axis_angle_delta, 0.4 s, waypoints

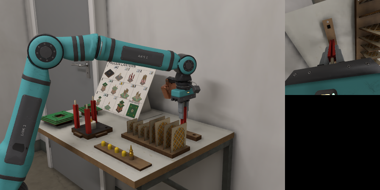R 783 -152 92, 0 0 -100, -98 -22 0, 17. Camera 22 -1142 502, 48 84 -25, 87 -50 -2

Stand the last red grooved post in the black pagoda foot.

position: -0.1 0.1 2.8; rotation: -0.78 -0.63 0.04 0.1; gripper: 0.0
